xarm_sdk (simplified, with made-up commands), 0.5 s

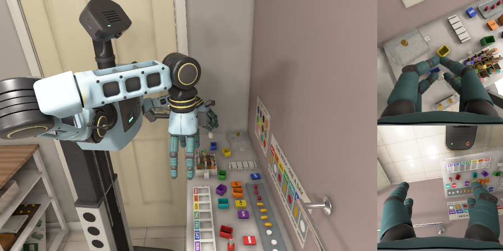R 364 -304 456, 0 0 -100, 0 100 0, 112, tips 19 -66 131, 19 66 131, -19 66 131, -19 -66 131. L 383 424 156, 55 -18 -82, -33 -95 -1, 0, tips 18 5 131, 19 -8 131, -19 -11 131, -19 14 131. Base. Camera 468 -841 831, -15 87 -46, 99 14 -5
right.set_servo_cartesian([364.0, -304.3, 456.0, 180.0, -0.1, 179.9])
right.set_gripper_position(850)
right.move_thumb(18.6, -65.9, 131.2)
right.move_index(18.6, 65.7, 131.2)
right.move_middle(-18.6, 65.7, 131.2)
right.move_ring(-18.6, -65.7, 131.2)
left.set_servo_cartesian([383.3, 423.9, 155.7, -179.2, -35.1, -19.5])
left.set_gripper_position(0)
left.move_thumb(18.5, 5.3, 130.6)
left.move_index(18.6, -7.6, 130.6)
left.move_middle(-18.6, -10.7, 131.2)
left.move_ring(-18.6, 14.1, 131.2)
base.move(0.0, 0.0, 0.0)

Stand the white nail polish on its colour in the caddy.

right.set_servo_cartesian([364.2, -304.3, 455.9, 179.9, -0.1, 179.9])
left.set_servo_cartesian([336.4, 290.9, 161.7, -179.7, -35.3, -34.5])
left.move_thumb(18.5, 3.2, 129.7)
left.move_index(18.6, -4.0, 129.0)
left.move_middle(-18.6, -4.7, 129.1)
left.move_ring(-18.6, 8.1, 129.3)
base.move(0.2, 0.0, 0.0)
